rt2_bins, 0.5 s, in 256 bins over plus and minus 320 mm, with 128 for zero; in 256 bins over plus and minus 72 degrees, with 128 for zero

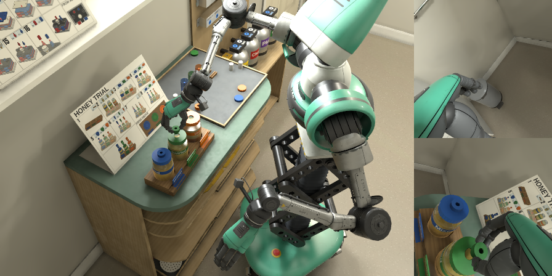R 523 -37 986, 1 0 -100, 97 22 1, 22, tips 15 27 124, 24 63 125, 6 65 125, -10 43 56, -22 42 51. L 350 455 970, -1 1 -100, -82 -57 0, 96, tips 15 12 123, 21 -106 124, 4 -106 125, -12 -107 122, -28 -104 102. Base. Camera 448 1001 2083, -3 -67 -74, -100 5 -1

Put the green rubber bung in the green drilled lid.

0 128 129 120 128 128 128 236 128 128 128 128 128 128 128 128 128 128 128 128 128 128 128 128 128 128 128 128 128 0 128 128 128 128 128 128 128 128 128 128 128 128 128 128 128 128 128 128
